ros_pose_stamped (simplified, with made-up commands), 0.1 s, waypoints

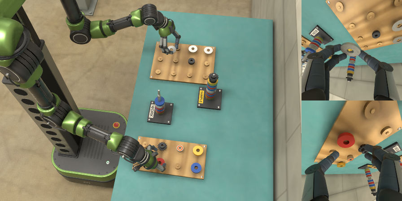R 531 -278 60, 27 41 -87, -70 70 11, 62, tips 0 -40 146, 12 39 147, -12 40 146. L 525 256 174, 30 -37 -88, 62 78 -12, 32, tips 0 24 144, 12 -31 147, -12 -19 145. Base. Camera 672 -815 1604, -13 47 -87, 99 16 -6
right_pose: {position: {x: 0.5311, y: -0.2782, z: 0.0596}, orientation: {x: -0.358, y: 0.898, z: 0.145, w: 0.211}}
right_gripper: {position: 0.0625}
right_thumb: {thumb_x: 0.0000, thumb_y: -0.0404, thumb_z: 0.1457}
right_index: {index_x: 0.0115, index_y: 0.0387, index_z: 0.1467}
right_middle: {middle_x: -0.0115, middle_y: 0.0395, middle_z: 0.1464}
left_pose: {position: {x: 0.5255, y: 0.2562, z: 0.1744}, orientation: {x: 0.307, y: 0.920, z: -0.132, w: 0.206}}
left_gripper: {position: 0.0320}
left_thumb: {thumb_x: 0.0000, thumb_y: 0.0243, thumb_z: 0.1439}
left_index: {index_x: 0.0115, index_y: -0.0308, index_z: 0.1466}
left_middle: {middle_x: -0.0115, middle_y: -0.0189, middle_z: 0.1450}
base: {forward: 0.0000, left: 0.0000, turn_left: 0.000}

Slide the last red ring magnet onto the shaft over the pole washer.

right_pose: {position: {x: 0.5364, y: -0.2886, z: 0.0559}, orientation: {x: -0.357, y: 0.899, z: 0.142, w: 0.211}}
right_gripper: {position: 0.0628}
right_index: {index_x: 0.0115, index_y: 0.0391, index_z: 0.1467}
right_middle: {middle_x: -0.0115, middle_y: 0.0393, middle_z: 0.1464}
left_pose: {position: {x: 0.5214, y: 0.2166, z: 0.1954}, orientation: {x: 0.318, y: 0.915, z: -0.137, w: 0.208}}
left_gripper: {position: 0.0172}
left_thumb: {thumb_x: 0.0000, thumb_y: 0.0051, thumb_z: 0.1373}
left_index: {index_x: 0.0115, index_y: -0.0059, index_z: 0.1396}
left_middle: {middle_x: -0.0115, middle_y: -0.0100, middle_z: 0.1420}
base: {forward: -0.0002, left: -0.0003, turn_left: 0.000}
